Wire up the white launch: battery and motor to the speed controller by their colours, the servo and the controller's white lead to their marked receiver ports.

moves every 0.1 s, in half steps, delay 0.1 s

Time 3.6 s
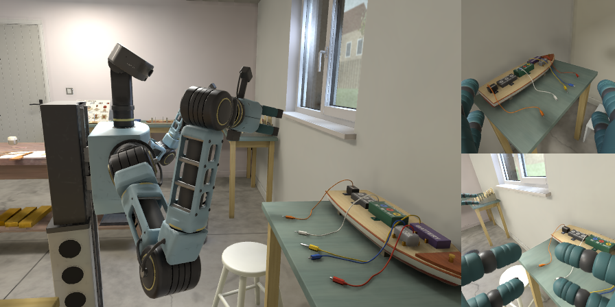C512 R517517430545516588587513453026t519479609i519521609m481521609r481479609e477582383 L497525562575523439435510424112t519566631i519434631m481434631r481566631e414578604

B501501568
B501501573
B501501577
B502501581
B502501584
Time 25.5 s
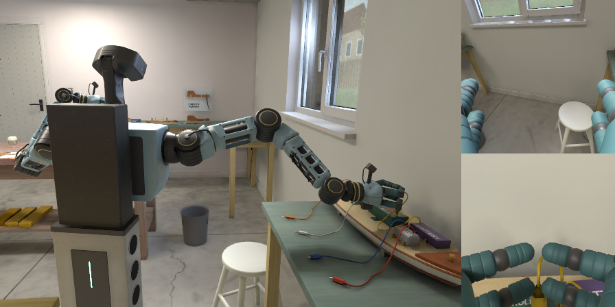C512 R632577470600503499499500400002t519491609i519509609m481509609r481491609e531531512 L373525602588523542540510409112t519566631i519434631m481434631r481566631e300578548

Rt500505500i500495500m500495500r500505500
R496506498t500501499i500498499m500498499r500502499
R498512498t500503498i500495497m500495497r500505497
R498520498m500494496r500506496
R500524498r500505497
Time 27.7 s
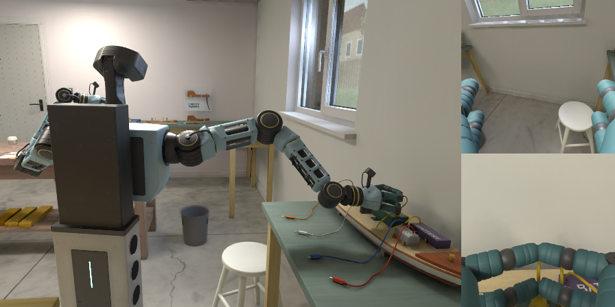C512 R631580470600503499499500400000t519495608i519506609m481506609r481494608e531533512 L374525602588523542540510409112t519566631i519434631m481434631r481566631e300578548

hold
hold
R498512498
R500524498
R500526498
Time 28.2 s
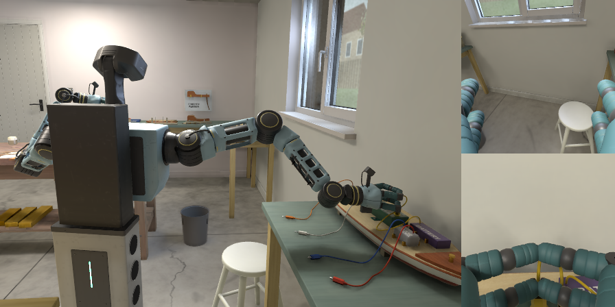C512 R631580470600501499499500400000t519495608i519506609m481506609r481494608e531533511 L373525602588523542540510409112t519566631i519434631m481434631r481566631e300578548

hold
R500518498t500501498i500496496m500496496r500504496
R500514498t500494500i500504499m500504498r500496499
R500508498t500489500i500510500m500510499r500490500
Rt500490501i500511501m500510500r500489501
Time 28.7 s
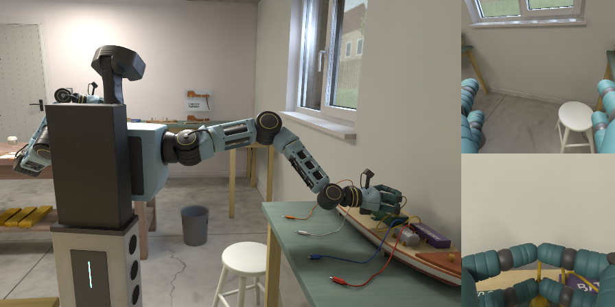C512 R631581470600502499499500400003t519490608i519509608m481509608r481491608e531534511 L373525602588523542540510409112t519566631i519434631m481434631r481566631e300578548

R497500496i500508501m500510501r500490501
R493496495r500496500
R474486495502500500500m500502500r500499500
R455478490503500504500t500496500i500505500m500503500r500496500
R443474469508504515500e483460522
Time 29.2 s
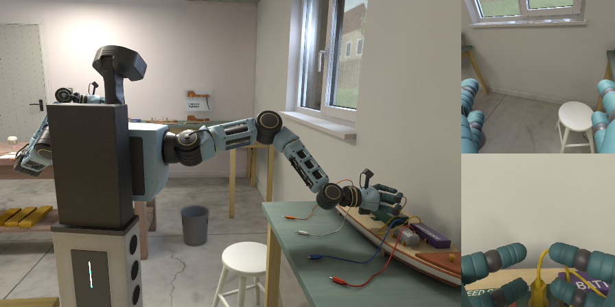C512 R628580469600503499499500400019t519482609i519517609m481519609r481482609e530532513 L373525602588523542540510409112t519566631i519434631m481434631r481566631e300578548

R445474443513508526500
R451480421518512534500
R458488412519512539500t500499500
R458494412519514539500
R456502414519514541500
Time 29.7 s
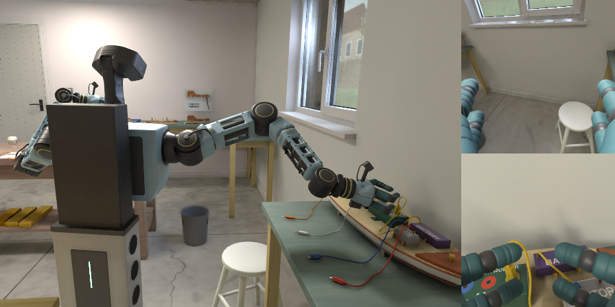C512 R618577455597525495492511401026t519479609i519521609m481521609r481479609e528526513 L373525602588523542540510409112t519566631i519434631m481434631r481566631e300578548

R452508417521516541500
R447514421521514541500
R443522422521514541500
R439530426521514541500
R436536430521514541500
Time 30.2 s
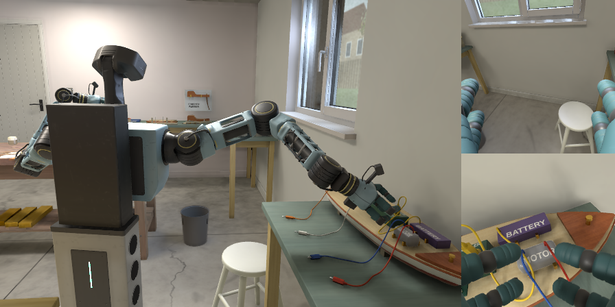C512 R608581439584553492478520405026t519479609i519521609m481521609r481479609e530525508 L373525602588523542540510409112t519566631i519434631m481434631r481566631e300578548

R432542433521514541500
R427546435519514541500
R425552436521514541500
R423556440521514541500
R420562444521514543500
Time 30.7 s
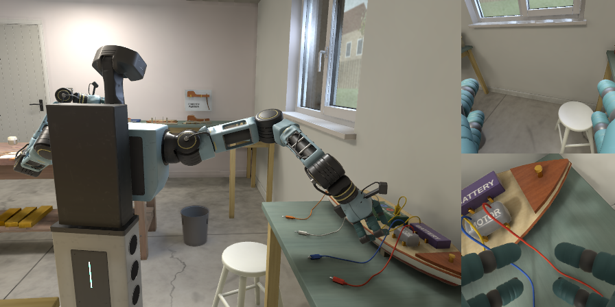C512 R593591426564576494462525411026t519479609i519521609m481521609r481479609e533532499 L373525602588523542540510409112t519566631i519434631m481434631r481566631e300578548

R418564448519512541500
R420564450519512539500
R427558457518510534500
R436550464514510530500
R449538474511508524500
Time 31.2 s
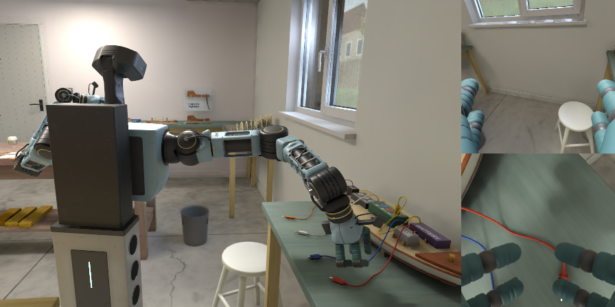C512 R577605416541591501448525418026t519479609i519521609m481521609r481479609e534544488 L373525602588523542540510409112t519566631i519434631m481434631r481566631e300578548

R462528481508506517500
R477516489
hold
hold
R498500500
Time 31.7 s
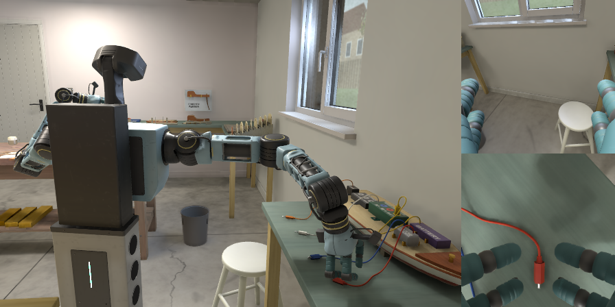C512 R572609414534594503444523421026t519479609i519521609m481521609r481479609e534547485 L373525602588523542540510409112t519566631i519434631m481434631r481566631e300578548

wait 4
R500500500
hold
hold
hold
R500506502499492510500
R501512506497486522500
R503520508494480532500
R503524508493478537500
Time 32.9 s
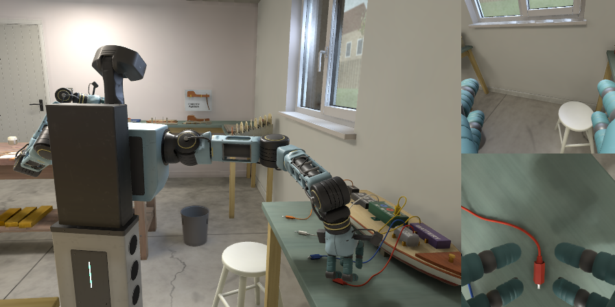C512 R572610414527596504446519418026t519479609i519521609m481521609r481479609e534548484 L373525602588523542540510409112t519566631i519434631m481434631r481566631e300578548

R503526508491476537500
R503528508493478537500
R501532508495482528500
R499534506496488520500
R500526502
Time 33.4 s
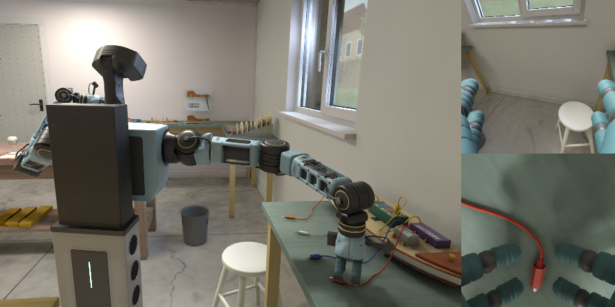C512 R572616416502600501457502410026t519479609i519521609m481521609r481479609e533552481 L373525602588523542540510409112t519566631i519434631m481434631r481566631e300578548

R500514500500498504500
hold
Rt500505500i500495500m500495500r500505500
R498498500
Rt500505500i500495500m500495500r500505500
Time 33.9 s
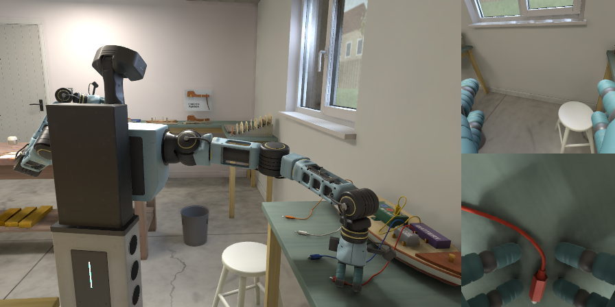C512 R572619416499600500458500409022t519481609i519519609m481519609r481481609e533553480 L373525602588523542540510409112t519566631i519434631m481434631r481566631e300578548

Rt500505500i500495500m500495500r500505500
Rt500505500i500495500m500495500r500505500
Rt500505500i500495500m500495500r500505500
Rt500505500i500495500m500495500r500505500
Rt500505500i500495500m500495500r500505500
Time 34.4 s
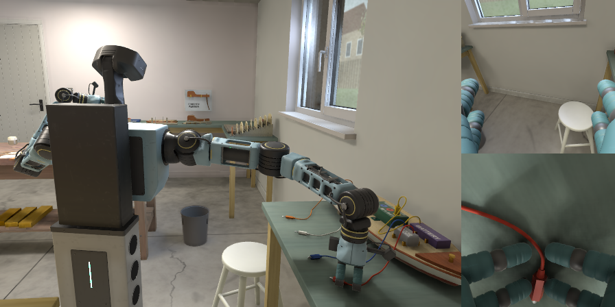C512 R572619417499600500458500409007t519489609i519512609m481512609r481488609e533553480 L373525602588523542540510409112t519566631i519434631m481434631r481566631e300578548

Rt500505500i500495500m500501500r500499500
Rt500505500i500495500r500499500
Rt500501499i500499499m500497498r500503498
R498498500t500502498i500497497m500493497r500506497
R498496500i500496497r500507497
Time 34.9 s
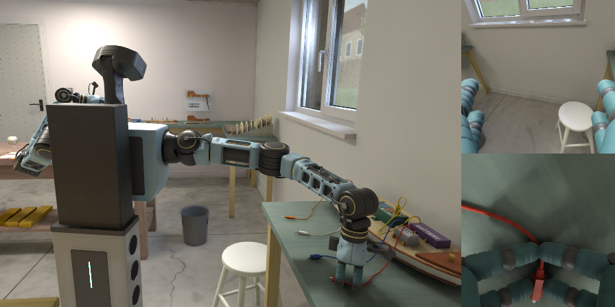C512 R572619417499600500458500409000t519494609i519508609m481511609r481489609e533553480 L373525602588523542540510409112t519566631i519434631m481434631r481566631e300578548

R498492500
R498488498
R498482498498500498500
R498478500499500494500
R498472500497498490500
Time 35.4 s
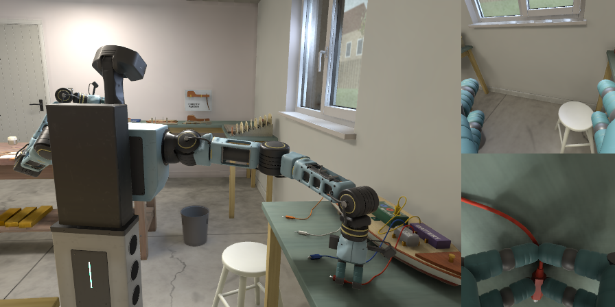C512 R572617416500600500458500409000t519494609i519507609m481510609r481490609e533552481 L373525602588523542540510409112t519566631i519434631m481434631r481566631e300578548

R500468500496498487500
R498474500495498489500
hold
R498494500
hold
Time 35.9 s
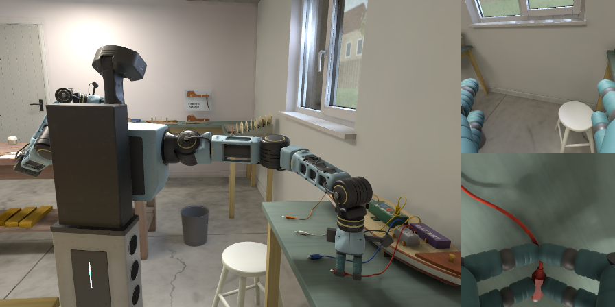C512 R573612417507600498459501409000t519494609i519507609m481510610r481490609e534548485 L373525602588523542540510409112t519566631i519434631m481434631r481566631e300578548

hold
R519480508497498492500
R540460521493498479500
R564440536488496468500
R577428548485494460500e496420564
